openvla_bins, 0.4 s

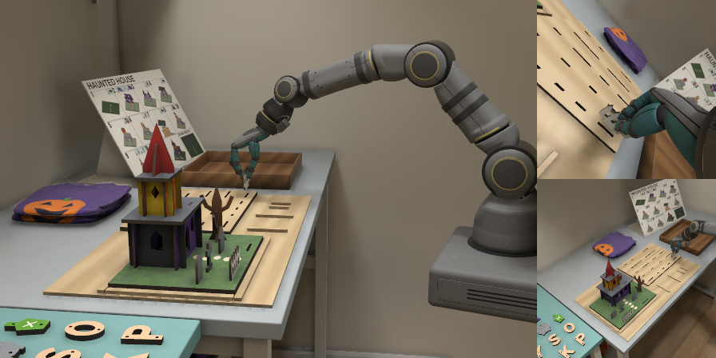R -53 -12 1539, 1 97 24, -99 -3 15, 0, tips 13 33 105, 18 45 106, 4 46 105. Base. Camera 415, -1 -97 -23

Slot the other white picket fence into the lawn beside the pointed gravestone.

130 121 70 129 126 136 0 128 128 128 128 128 128 128 128 128 128 128 128
